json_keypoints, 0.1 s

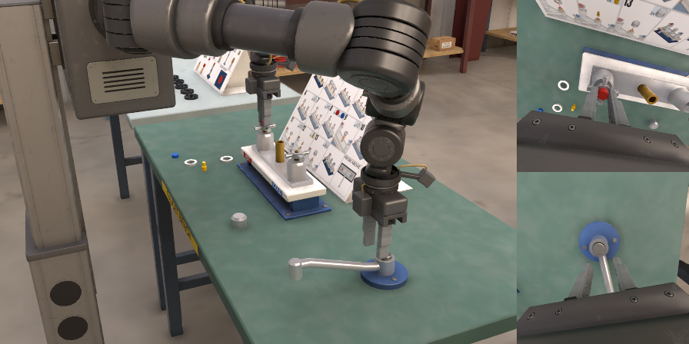R 440 -381 936, 0 0 -100, -1 -100 0, 37. L 432 163 1010, 0 0 -100, 1 -100 0, 19. Base. Camera -68 -1150 1505, 31 85 -42, 94 -35 -2
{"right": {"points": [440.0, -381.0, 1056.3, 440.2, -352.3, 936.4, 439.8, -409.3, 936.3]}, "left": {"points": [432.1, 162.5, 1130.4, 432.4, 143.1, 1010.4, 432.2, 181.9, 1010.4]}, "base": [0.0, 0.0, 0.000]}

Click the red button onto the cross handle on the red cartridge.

{"right": {"points": [439.5, -381.2, 1056.6, 439.8, -352.4, 936.6, 439.4, -409.5, 936.6]}, "left": {"points": [432.3, 162.3, 1133.2, 432.6, 152.3, 1013.2, 432.4, 172.4, 1013.2]}, "base": [-0.1, 0.0, 0.000]}
